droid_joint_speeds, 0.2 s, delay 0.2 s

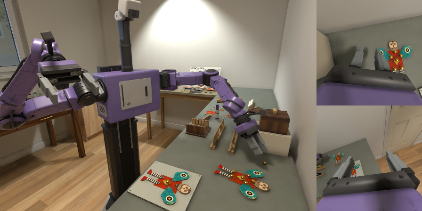R joints 142 106 83 136 61 89 -1, 430 -371 383, 87 11 -48, 13 -99 -1, 94. L joints 96 46 72 90 46 56 41, 683 224 80, 64 -4 -77, -7 -100 0, 35. Torso joints 690. Base. Camera 897 -481 472, -74 60 -29, 64 77 -4

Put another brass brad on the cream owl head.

[0.00, 0.00, 0.00, 0.00, 0.00, 0.00, 0.00, 0.00, -0.16, -0.06, -0.03, -0.12, -0.15, -0.14, 0.19, 0.63, 0.000, 0.000, 0.000, 0.00]
